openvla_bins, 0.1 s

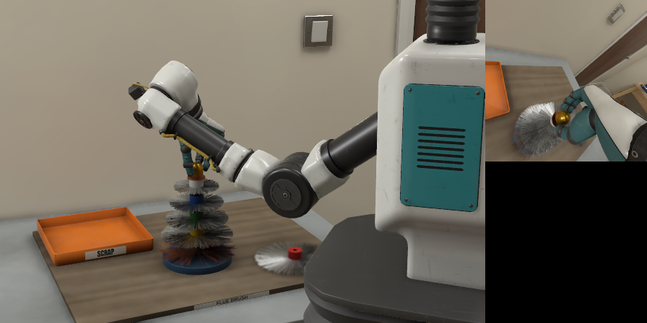R -96 11 1605, -1 96 30, 44 -26 86, 31, tips 15 24 124, 24 71 126, 6 70 125, -10 40 66, -21 40 59. Base. Camera 1468, 0 -96 -29

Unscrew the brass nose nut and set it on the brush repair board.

128 128 128 128 127 127 80 128 128 128 128 127 128 128 128 128 128 128 128 128 128 128 128 128 128
